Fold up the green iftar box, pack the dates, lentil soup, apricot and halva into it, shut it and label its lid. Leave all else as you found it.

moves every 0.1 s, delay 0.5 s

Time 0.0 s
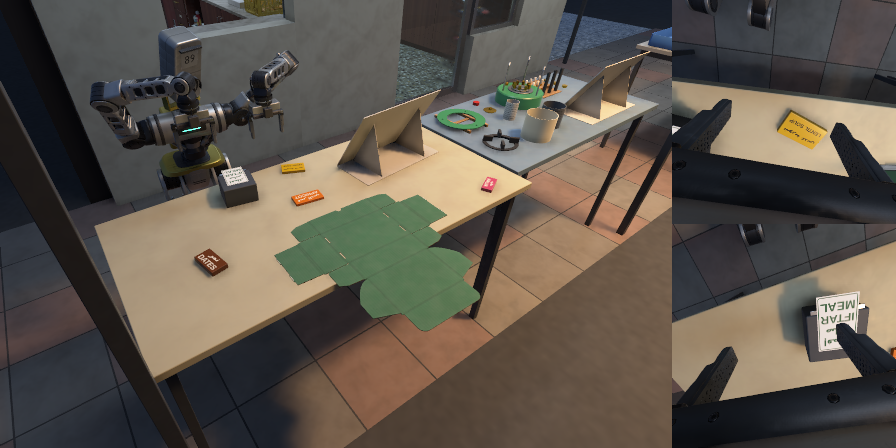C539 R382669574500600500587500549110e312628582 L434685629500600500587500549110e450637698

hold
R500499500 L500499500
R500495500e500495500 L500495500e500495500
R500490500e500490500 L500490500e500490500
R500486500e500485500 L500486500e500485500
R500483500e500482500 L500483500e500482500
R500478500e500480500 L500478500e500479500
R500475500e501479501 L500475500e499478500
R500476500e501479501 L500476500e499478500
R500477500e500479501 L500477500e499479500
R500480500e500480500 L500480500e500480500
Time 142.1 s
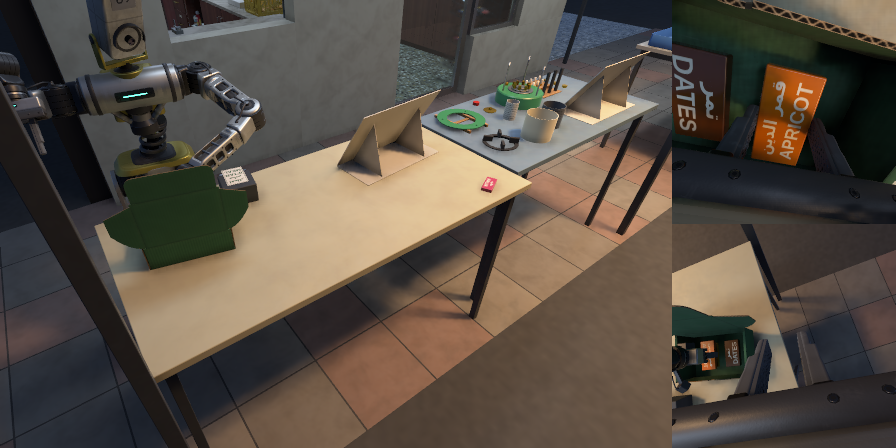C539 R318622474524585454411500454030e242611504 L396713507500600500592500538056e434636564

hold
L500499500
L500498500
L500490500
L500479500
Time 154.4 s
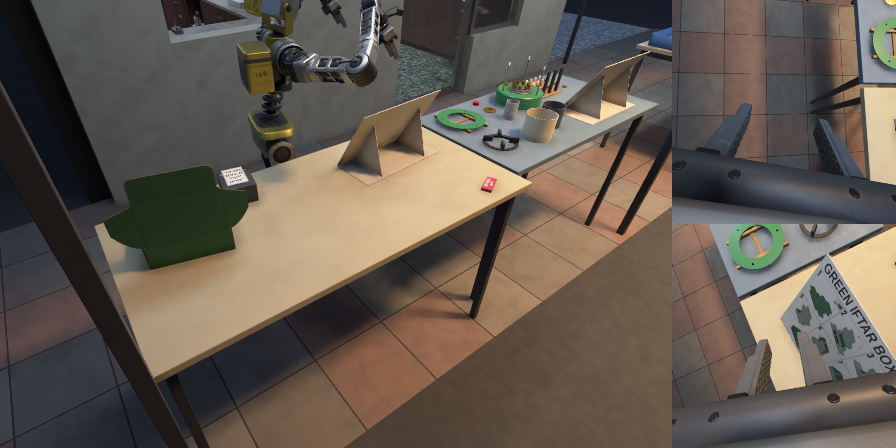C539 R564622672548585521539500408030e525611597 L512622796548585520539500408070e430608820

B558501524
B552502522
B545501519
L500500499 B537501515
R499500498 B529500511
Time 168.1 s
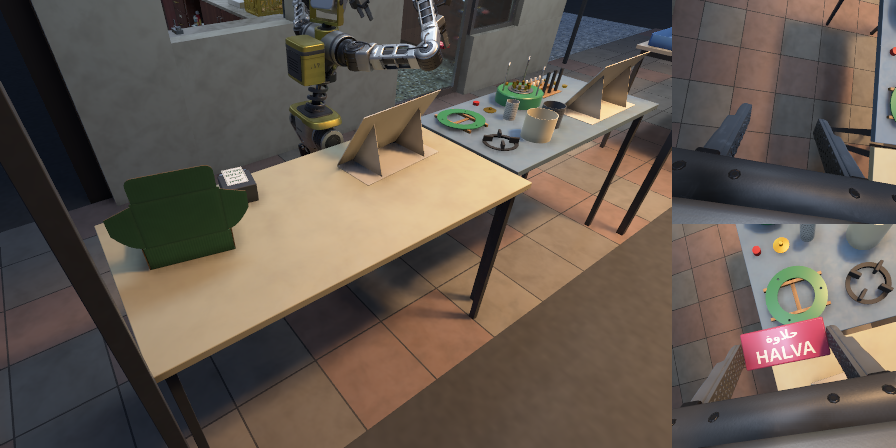C539 R610622711545585527551500414090e584611634 L541622828545585526551500414070e458608841

L500500499 B443501475
B440501474
L500500500 B437502473
B434502472
B433502471
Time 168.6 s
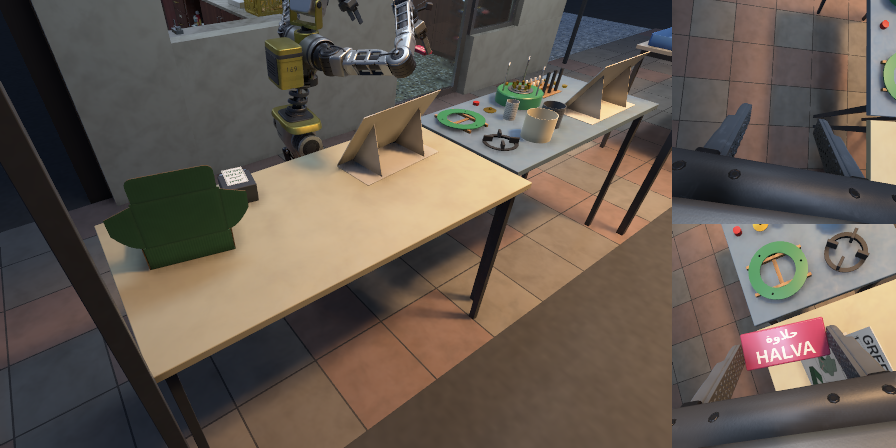C539 R588622690547585523544500410090e556611615 L528622811547585523544500410070e446608830

R499500499 B431502470
B429502470
B428502469
B427502469
B426502468
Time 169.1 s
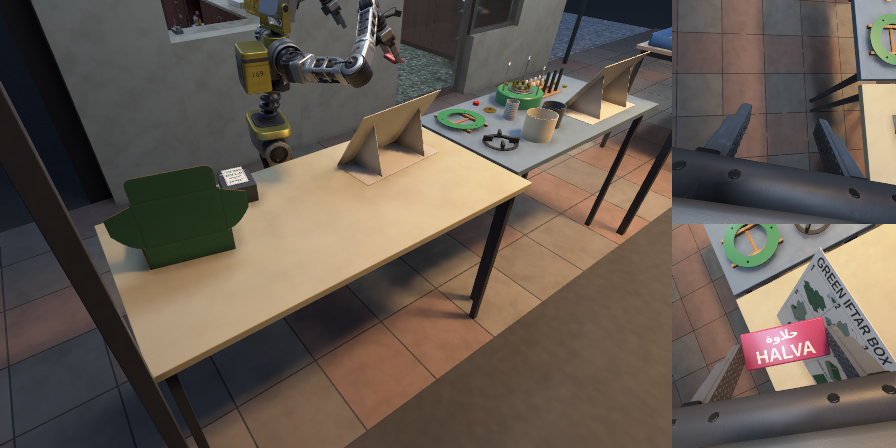C539 R555622664549585518535500406090e516611592 L507622790549585518535500406070e428608818

B426502468
B426502468
B425502468
B425502468
B426502468
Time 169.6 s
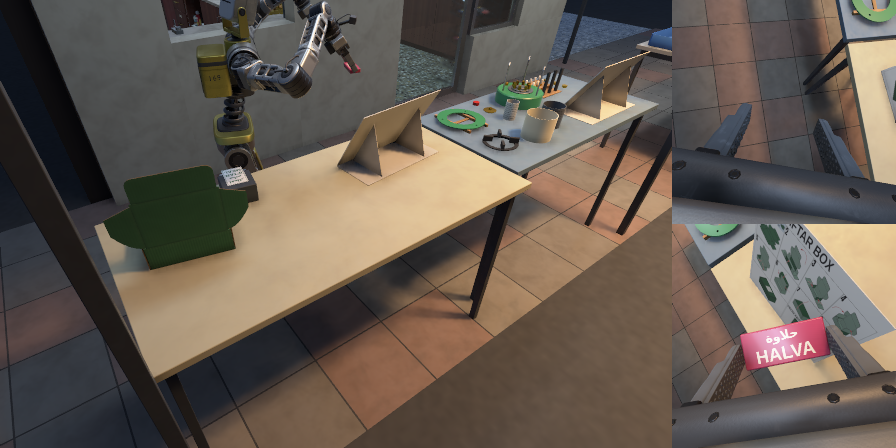C539 R513622637551585512524500403090e466612571 L481622769551585512524500403070e406608805

B428502469
B429502470
B430502470
B431502470
B433502471
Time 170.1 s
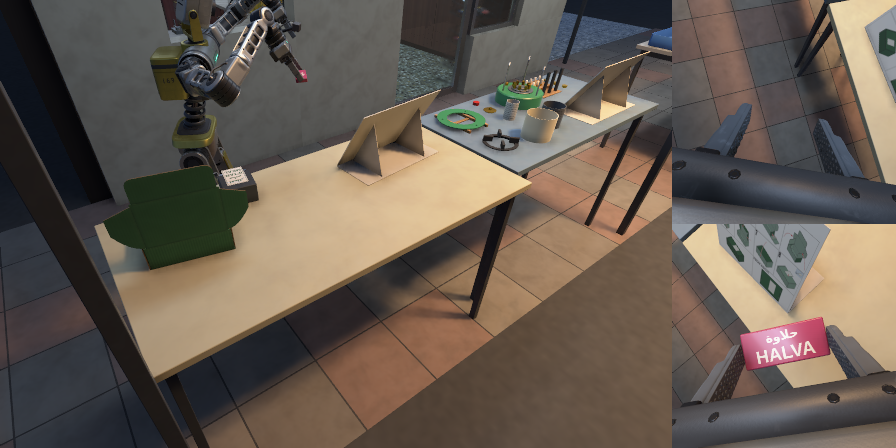C539 R467622615552585506512500401090e412612555 L451622749552585506512500401070e381608795

B436502473
B439501474
R501500501 B441501475
B443501475
B447501477
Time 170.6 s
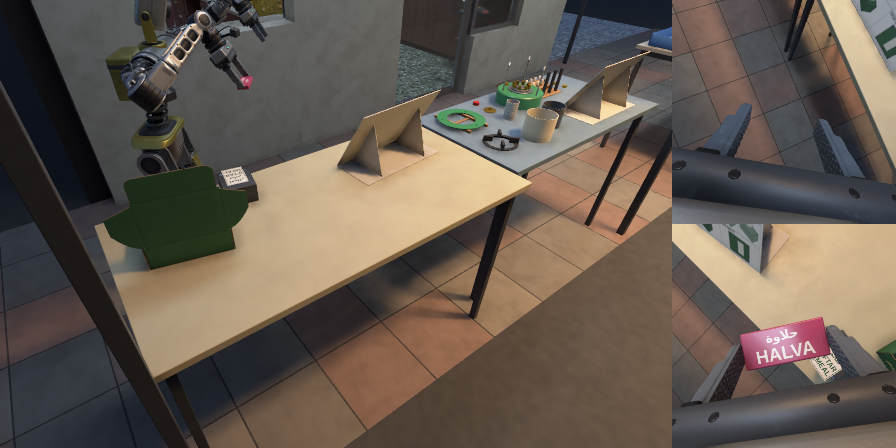C539 R421622600552585500500500400090e359612546 L421622735552585500500500400070e356608789

B450501479
B454501480
B457501481
L500500501 B461501483
R501500500 B465501485
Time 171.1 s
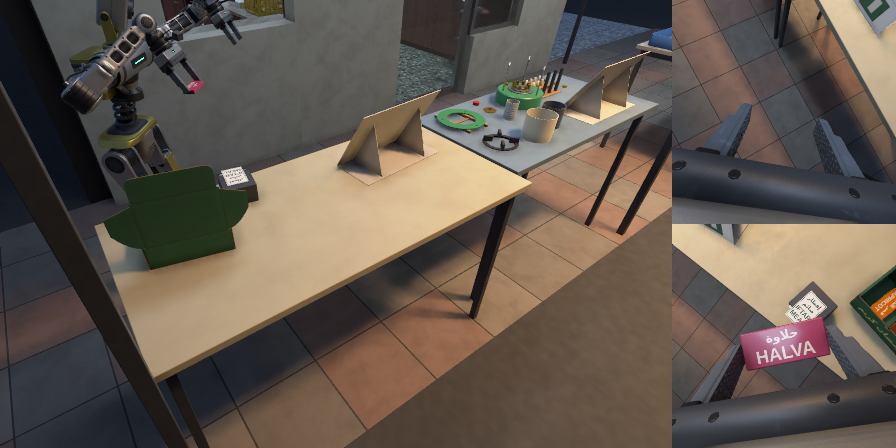C539 R380622591552585495490500401090e314611544 L394622725552585495490500401070e335608785

B469500487
B473500489
B478500491
B482500492
B487500494
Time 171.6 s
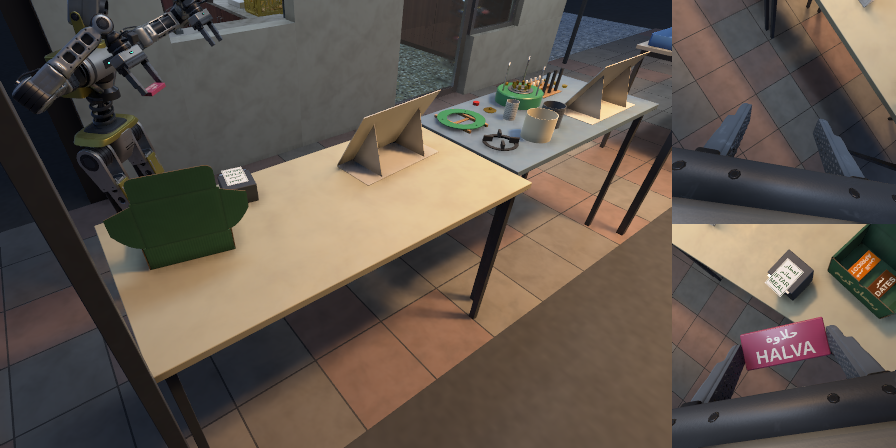C539 R349622587551585491482500402090e280611545 L373622720552585491482500402070e319608784

B491500496
hold
B501500497
B509500490
R501500500 B518500480
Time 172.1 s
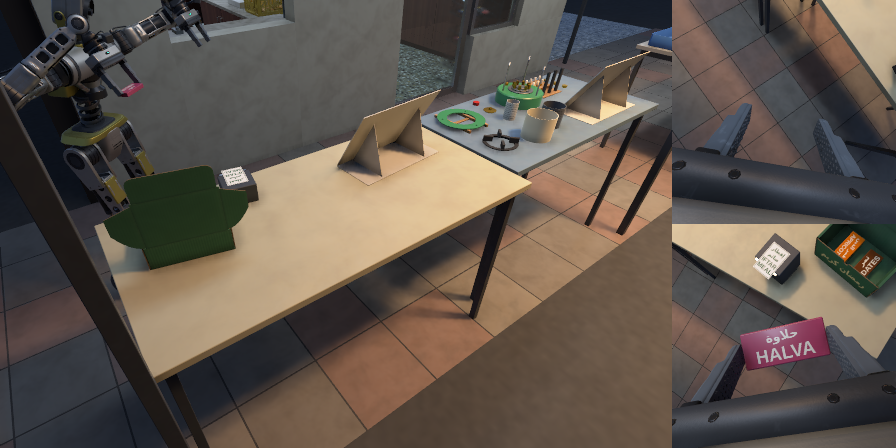C539 R332622586551585489478500402090e261611547 L361622718551585489478500402070e309608784

L502501498 B527499471
R501501499 B536499462
B544498453
L501500499 B550498446
B556497440
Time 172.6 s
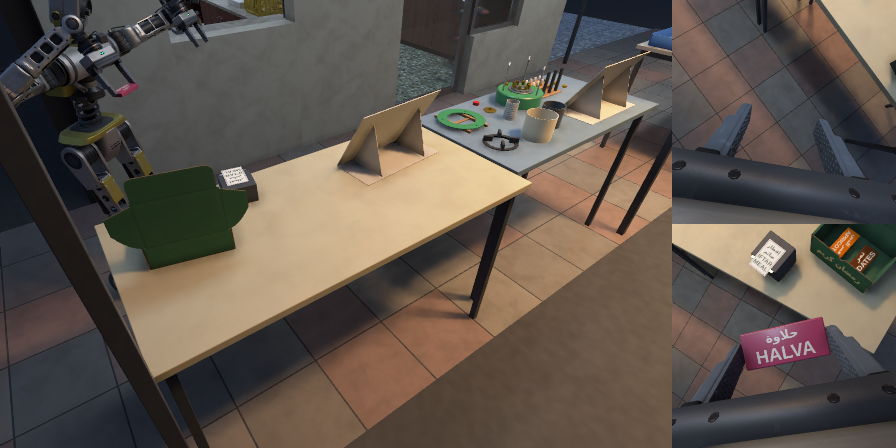C539 R329622584551585488476500403090e257611547 L361622716551585487476500403070e311608783

R500500499 B561496434
B564496430
L500500498 B566495428
R499500499 B568495426
B569495426
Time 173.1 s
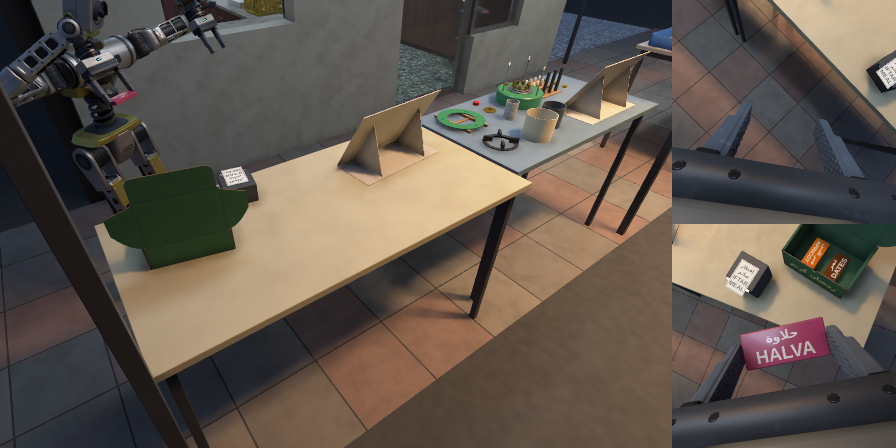C539 R334622565548585480462500408090e257611539 L386622690548585480462500408070e346608764

B568496427
B565496429
B561496433
B557496438
B551497445
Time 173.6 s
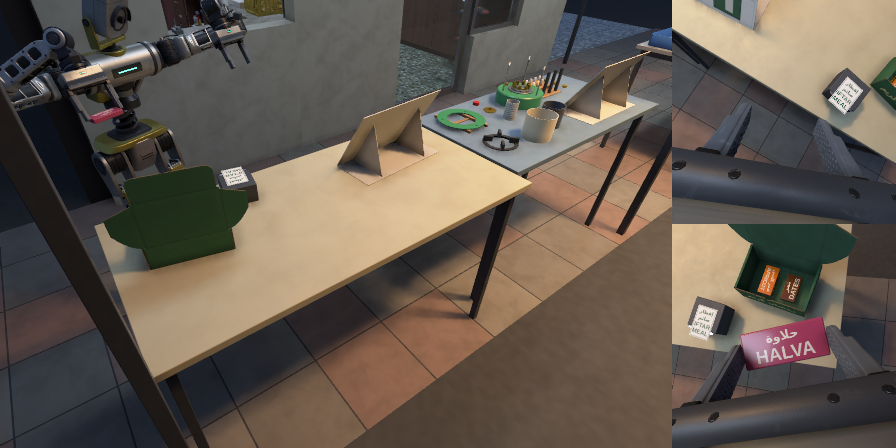C539 R334622531541585468439500421090e253611527 L417622638541585468439500421070e399608720

R500500501 B545498452
B537499460
R500499501 L500500502 B529499468
R500499501 B521499477
R500499501 B512500487
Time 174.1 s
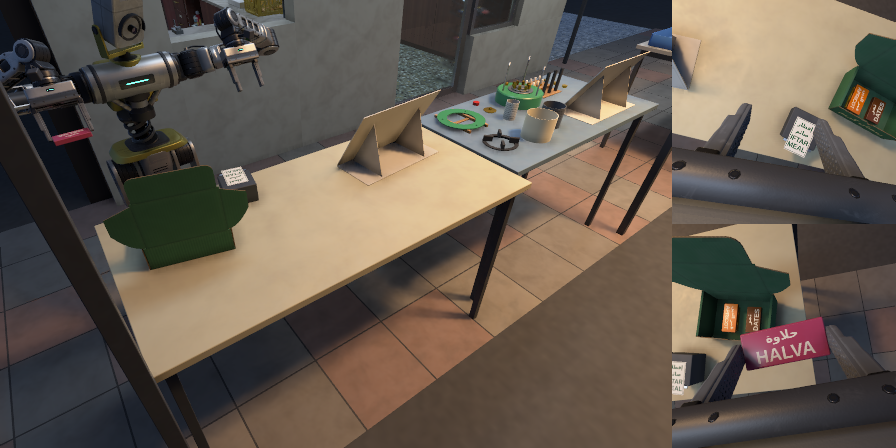C539 R326622499531585458420500440090e247612516 L434622580531585458420500440070e438608664

R501499501 L500499502
hold
hold
hold
hold
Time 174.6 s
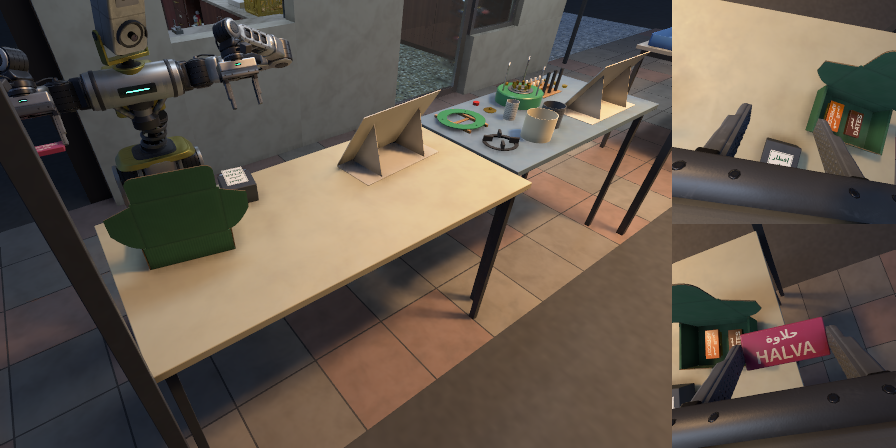C539 R318622482525585454412500452090e242612511 L437623547525585454412500452070e453608630

hold
hold
R510506502499501503500
R521514504499501507500
R531522506498501509500
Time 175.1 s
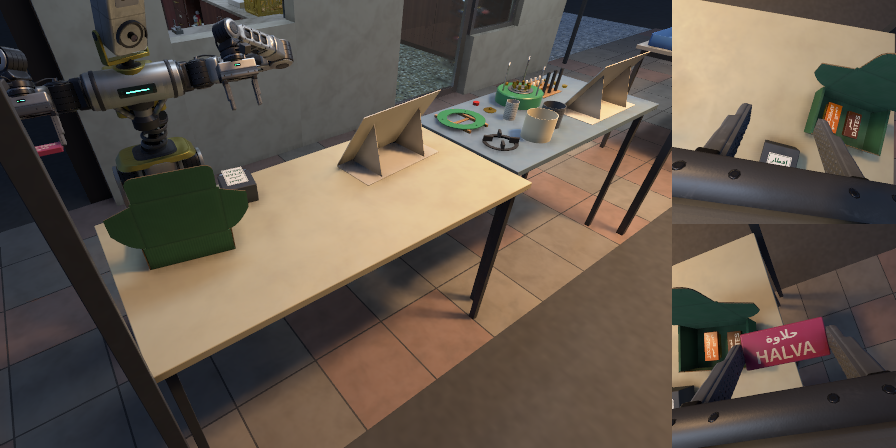C539 R318622482525585454412500452090e242611511 L437622547525585454412500452070e453608629

R537528507498502510500e541492482
R538533507498502510500e544489485
R537535505497502509500e544495487
R535537504497501506500e542504489
R533540503498501504500
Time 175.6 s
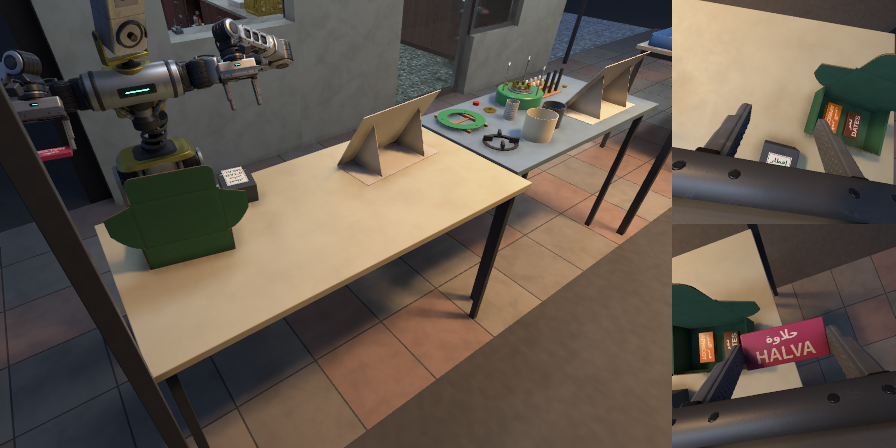C539 R324626483518586453412493453090e247610508 L437622546525585454412500452070e453608629

R529543501
R527545500499500499500
R525546500499500496500
R524547500499500494500
R524548500500500492500
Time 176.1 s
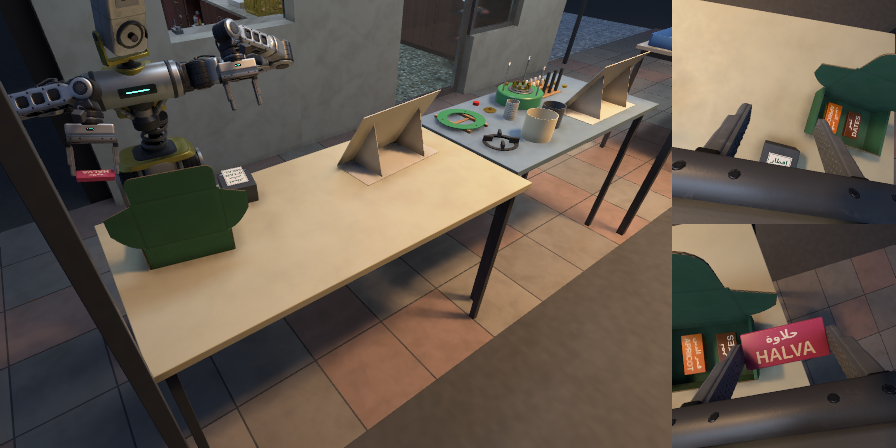C539 R345645486503585448413477457090e271608500 L437622546525585454412500452070e453608629

R526545502503500491500
R532533512508502491500
R536523521511503492500e525514503
R530529521511503495500
R519540516508502498500
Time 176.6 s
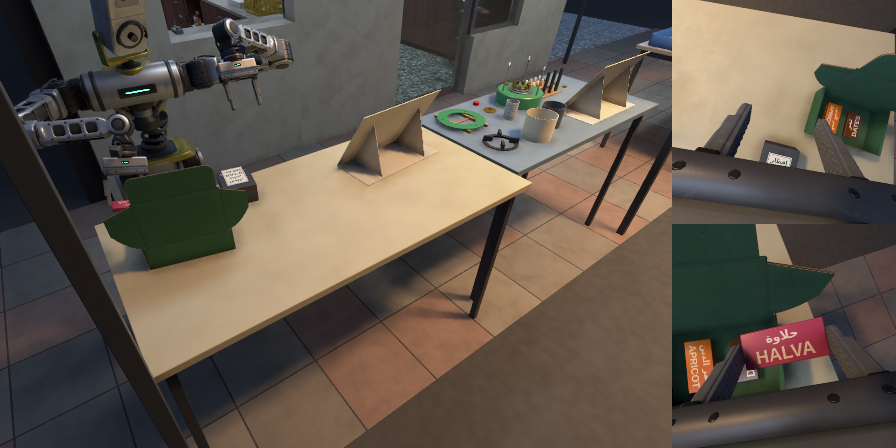C539 R359671486507584447411481458090e285620497 L437622546525585454412500452070e453608629

R509544509504501499500
R503540503
R500534501501500500500
R499528501
R500520500
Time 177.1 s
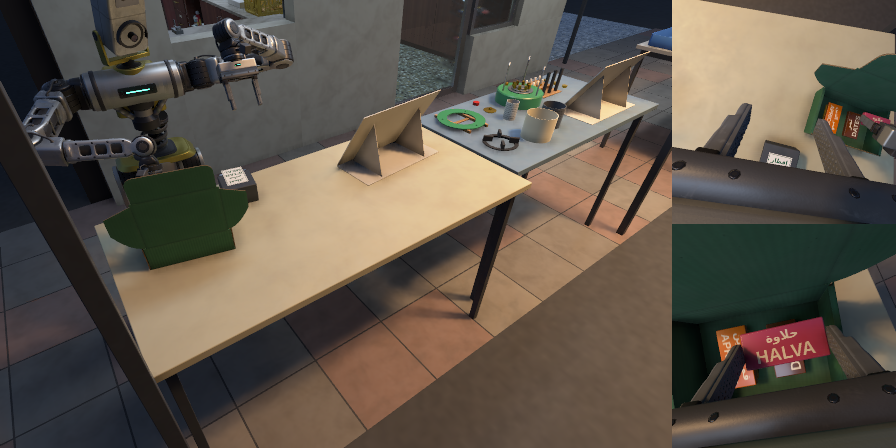C539 R375690494515590460408499461090e296632499 L437622547525585454412500452070e453608629

R500512499
R500505500
hold
R499503500500500500500
hold
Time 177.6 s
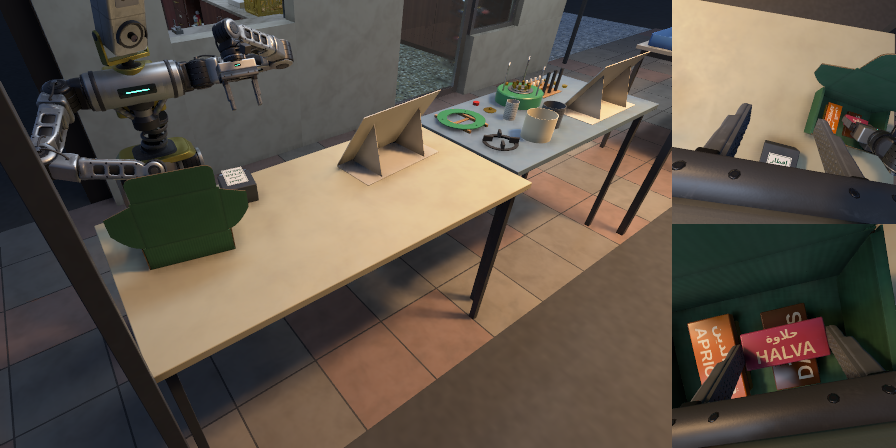C539 R376709496515592463408500461090e299643502 L437622546525585454412500452070e453608629

hold
R499502500501500501510 L501504496500501500496
L503508493499502500500
R500501500 L504513489498503500496
R500495500 L504515488498504500500
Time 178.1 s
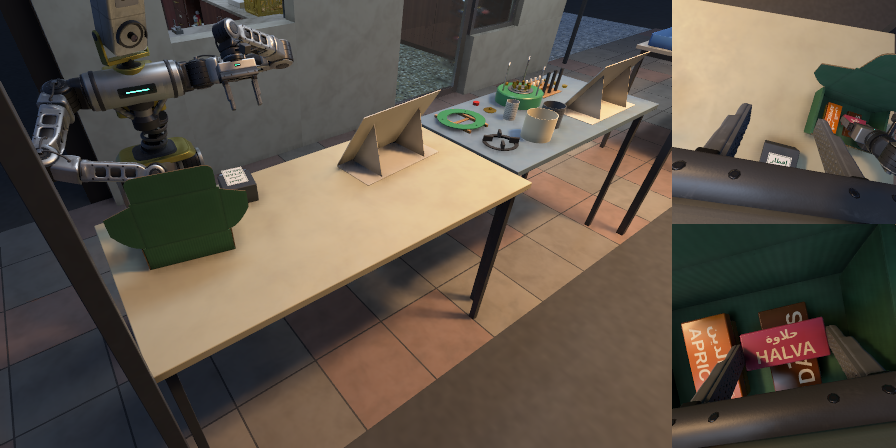C539 R377711496516591462408500461090e299644502 L437622546525585454412500452070e453608629

R500484500 L504516487498504499496
R500473499 L505516486498503499500
R500465499 L505517486498504500496
R500460500500501499496e498478495 L505516486498504500500
R500454501502502497500 L505516487498504499497
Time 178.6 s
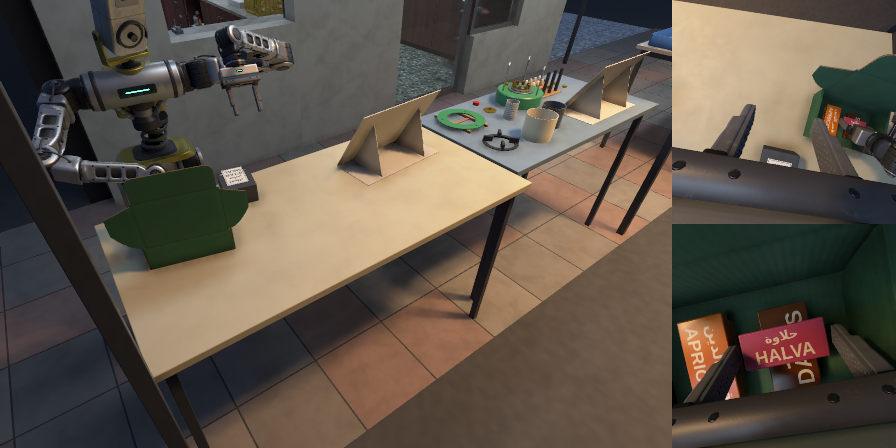C539 R377711496515591462408499461100e299645502 L438626543523584452410499456062e454610629

R500449500504505494496 L504516487498504499500
R499451499508509490500 L504516487497504499500
R499456500511513485496 L504516486497504499500
R498464500513515483500 L505517486498503500500
R498472499515515484496 L505516486498504500500
